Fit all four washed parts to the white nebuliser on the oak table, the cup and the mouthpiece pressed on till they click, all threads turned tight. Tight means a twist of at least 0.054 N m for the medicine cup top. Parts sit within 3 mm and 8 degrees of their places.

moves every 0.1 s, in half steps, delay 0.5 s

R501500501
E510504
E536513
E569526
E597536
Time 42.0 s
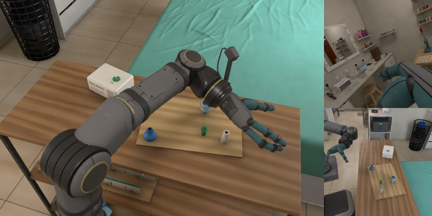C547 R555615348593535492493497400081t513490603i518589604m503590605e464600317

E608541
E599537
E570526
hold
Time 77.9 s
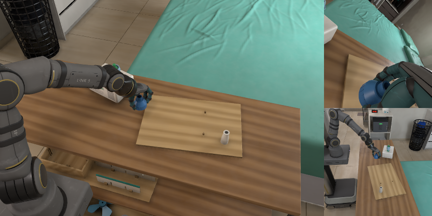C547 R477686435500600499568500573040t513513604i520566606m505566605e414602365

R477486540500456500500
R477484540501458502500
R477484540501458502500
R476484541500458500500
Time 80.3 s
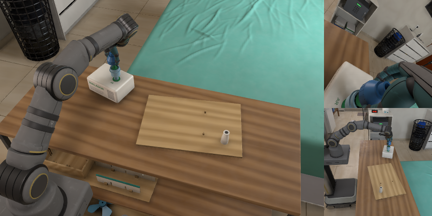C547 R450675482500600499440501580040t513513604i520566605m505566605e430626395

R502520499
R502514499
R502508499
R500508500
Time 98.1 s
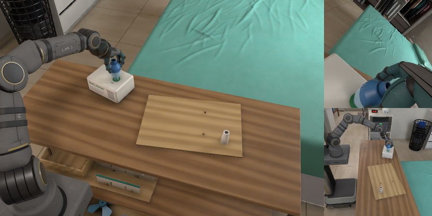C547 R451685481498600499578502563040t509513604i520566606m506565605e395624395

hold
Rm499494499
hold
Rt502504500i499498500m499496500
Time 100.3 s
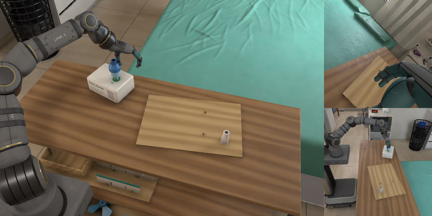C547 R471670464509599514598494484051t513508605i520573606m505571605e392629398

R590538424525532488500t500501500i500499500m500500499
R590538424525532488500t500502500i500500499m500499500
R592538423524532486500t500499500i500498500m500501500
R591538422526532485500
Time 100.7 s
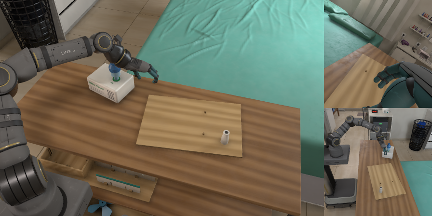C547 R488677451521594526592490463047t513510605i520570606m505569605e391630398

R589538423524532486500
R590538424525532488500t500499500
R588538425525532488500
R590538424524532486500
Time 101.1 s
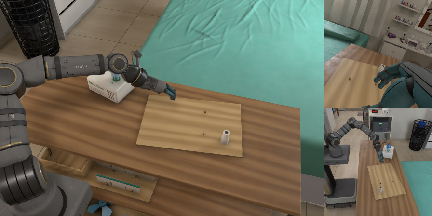C547 R505683437535587535582490444045t513511605i520570605m505568605e395634402

R590540424522528487500
R589540427519524488500
R579536434514516493500
R565528446
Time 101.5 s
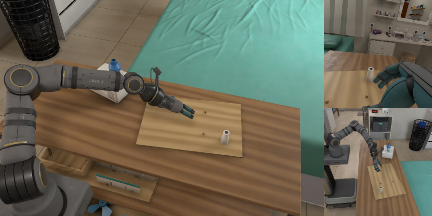C547 R521690424549578540569494427046t513510605i520569605m505569605e404639406

R540516467504504498500
R518506487
hold
R500500500
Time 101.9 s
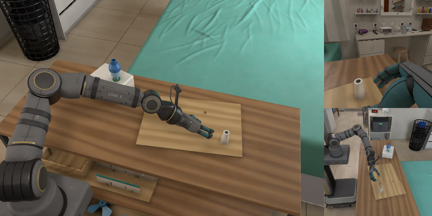C547 R538697410560569540556499417046t513510605i520569605m505569605e418644408

hold
R503502501t500502500i500498500m500498500
R514512511t500504500
R530526521t500502500
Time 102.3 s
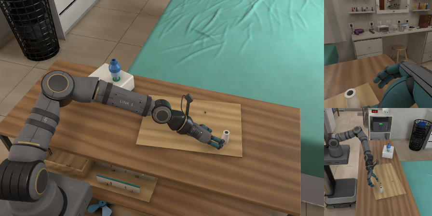C547 R543699406562568540555500416046t513510605i520569605m505569605e423644407

R544536530t500504500i500498500m500498500
R546542531t500502500i500497500m500497500
R540536527t500504500i500495500m500495500
R532528520t500504500i500495500m500495500
R520516513t500504500i500495500m500495500
Rt500504500i500495500m500495500
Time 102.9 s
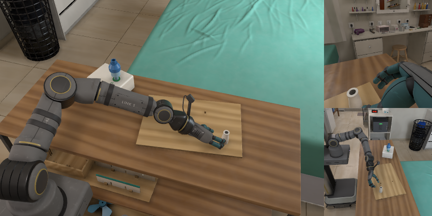C547 R546702408562568540555500416042t513513605i520567605m505567605e427650408

Rt500504500i500495500m500495500
Rt500504500i500495500m500495500
Rt500505500i500495500m500495500
Rt500505500i500495500m500495500
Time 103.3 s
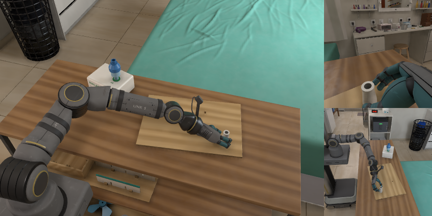C547 R553708413562568540555500416033t513517605i520562605m505562605e433658407

Rt499500500i500495500m500500499
R500496500t499502499i500498500m500499499
R500480500t500507498m500497499
R500458500t501512497i499497499m500495499
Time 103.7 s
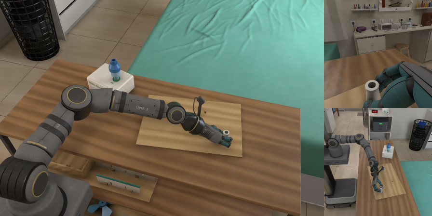C547 R553709413562568540555500416023t513521605i520556605m505556605e433659407

R496428502500498500500t501513497i499495498m500493498
R491406504500496500500t501512497
R476394514500492500500
R458398528498486501500t501512497
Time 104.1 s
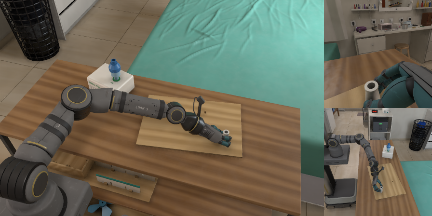C547 R553708414562568540555500416021t513521605i520553606m505555605e433658407

R435418544498480501500
R417438554498476501500
R407458560498474501500
R401470562498474501500
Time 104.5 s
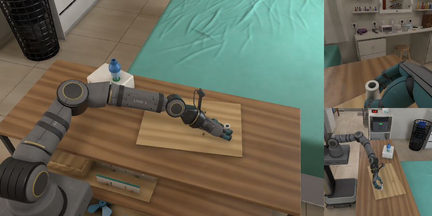C547 R552695414561568541556500417019t513523604i520553605m505555605e430648406

R400476563498474501500
R400476565498474501500
R402476564499474503500
R402476564499474503500
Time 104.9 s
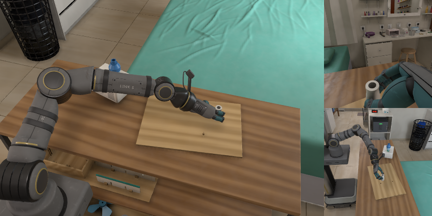C547 R540681422555568548566500425019t513522604i520553605m505554605e418635404

R402476564499474503500
R400476565498474501500
R400476565498474501500
R401476567498472501500
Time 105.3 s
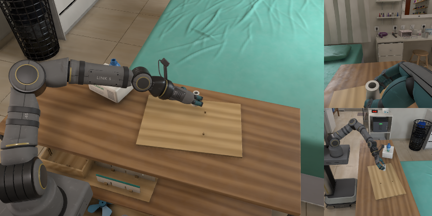C547 R522676434547569556577499437019t513522604i520553605m505554605e404628400

R403476566501472502500
R403474566501474502500
R402476564498474501500
R400476565498474501500
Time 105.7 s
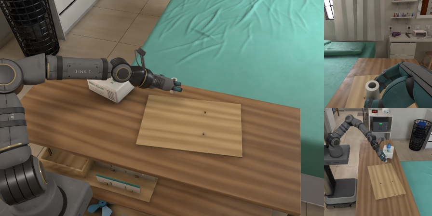C547 R503672446536569562587499450019t513522604i520553605m505554605e392625395

R403478566498474501500
R401480567499474503500
R401486567501478502500
R404492563501484502500
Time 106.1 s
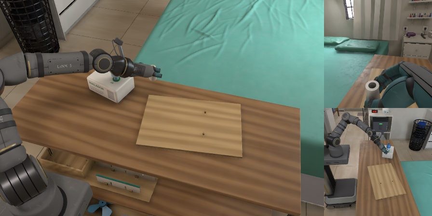C547 R485668458525570567594500465019t513522604i520553605m505554605e384622389

R416498555
R433502544500496500500t502512497
R460502527
hold
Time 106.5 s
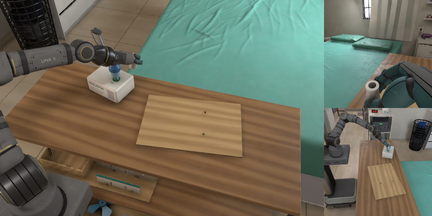C547 R466664470514571569598500480019t513522604i520553605m505554605e378622385

hold
hold
hold
hold
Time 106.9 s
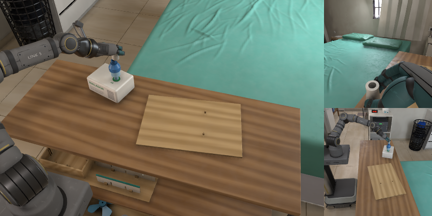C547 R452664479510571570599500486019t513522604i520553605m505554605e373628386

hold
R504500500
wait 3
R503508501500500496500
R501516502501500493500
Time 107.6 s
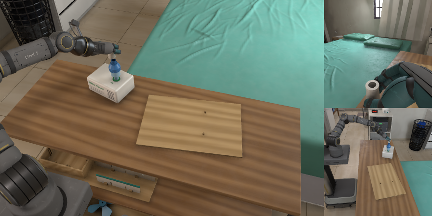C547 R450664480510570570599500486019t514522605i520553605m505554605e373628386

R501518502
R501514502
R503510501499500498500
R503508501
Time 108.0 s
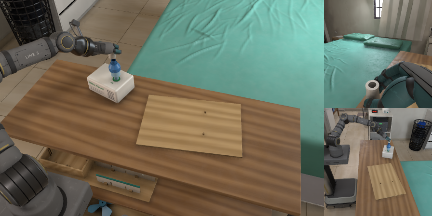C547 R451664480511570570599499486019t514522605i520553605m505554605e373628386

R502508499
R502506499
R502508499
R502508499
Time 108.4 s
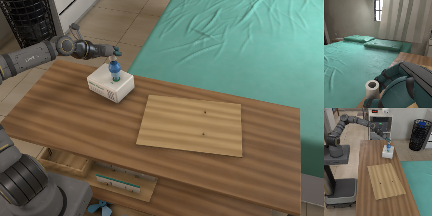C547 R451667481512570570599497486019t514522605i520553605m505554605e372630387

hold
Rt499512497
hold
hold
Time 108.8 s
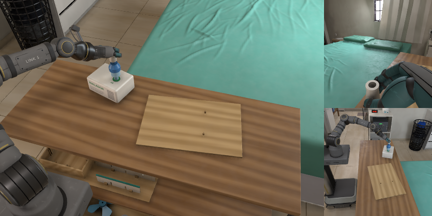C547 R451668481513570570599496486019t514522605i520553605m505554605e371631387

R503506501t500519494i499491497m499491496
R503508501t501529488i498486495m499486494
R503512501t502531486i498485494m499485493
R503516501i497485494
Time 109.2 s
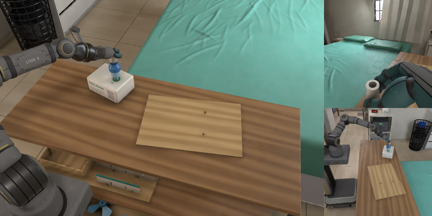C547 R451669480513570570599496486019t514523605i520553605m506554605e371631387

R503520501t501530487m499484493
R501520502
R501522502
R501524502
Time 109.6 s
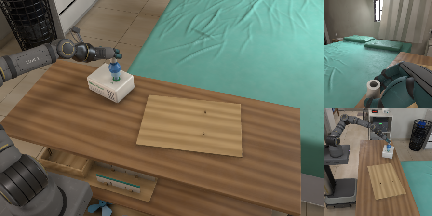C547 R451669480513570570599496486016t515524604i521552605m505554605e371631387

R501526502
R501522502
Rt500530486
hold
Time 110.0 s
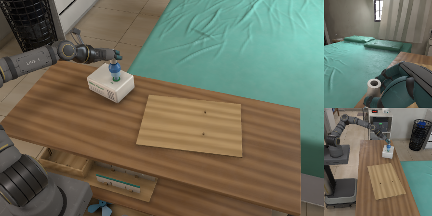C547 R451670480513569571599496486016t516525604i520552605m504554605e371632388

hold
R501512502
R501506502497500504500
R501498502
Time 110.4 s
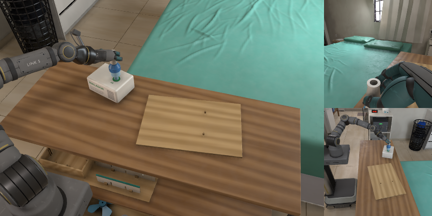C547 R451671480513569571599495486016t518525604i520553605m504553605e371632388

R501492502
R501492502
hold
hold
hold
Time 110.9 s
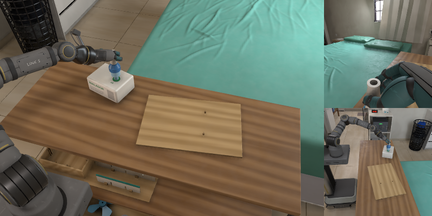C547 R451671480513570570599496486016t518525604i520553605m503554605e371632388

R502502499
R502508499t501523491i499488496m501488495
R499508498500502500500t500508498i500496499m501496499
R500506500t500499500i500501500m500501500
R500502500t499499500i499501500m499502500
R501500502501498502500t499499500i499501500m499502500
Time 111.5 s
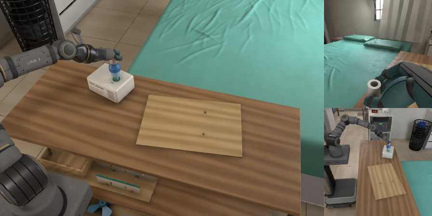C547 R451671481513570570599496486016t516525604i519553605m503554605e371631388

Rt499498500i499502500m499502500
R501498497t499497499i500502499m500503500
R498488479t498491500i500509500m501509500
R496474455t498487500i500514500m502514500
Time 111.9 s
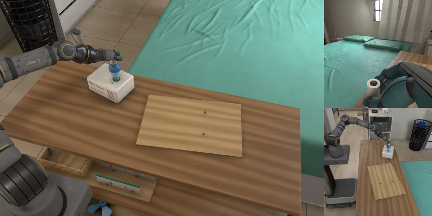C547 R451671480514570570599496485019t517523604i520555605m504555605e371632388

R490458427t498484500i500519500m502517500
R491450409t498482500i500518500m501518500
R490454411t499485501i501516500m501517500
R492464426t499488500m501511500
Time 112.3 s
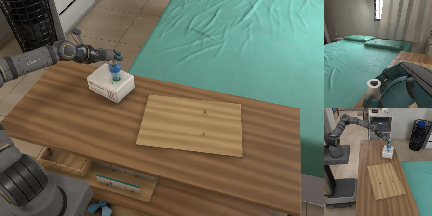C547 R451671480512570571599497486024t516521604i519557605m503558605e371631387

R496478455m501505500
R501490479i500501500
hold
Rt500499500
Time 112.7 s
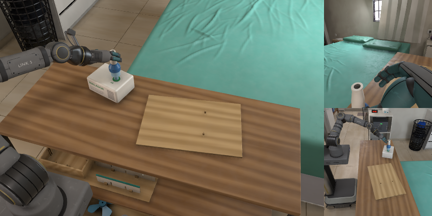C547 R449663467512569571599497486063t513502604i520578606m505578605e367624374

hold
hold
hold
hold
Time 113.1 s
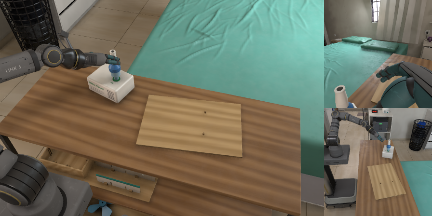C547 R448660459512570571599497486079t513494604i520586605m506586605e365622369

hold
hold
hold
hold
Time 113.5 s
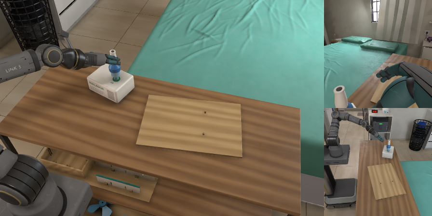C547 R448660459512570571599497486080t513493604i520586605m506586605e365622369

hold
hold
hold
hold
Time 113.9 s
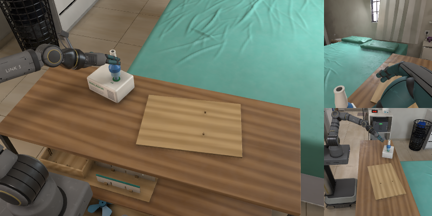C547 R448660459512570571599497486080t513493604i520586605m506586605e365622369

done
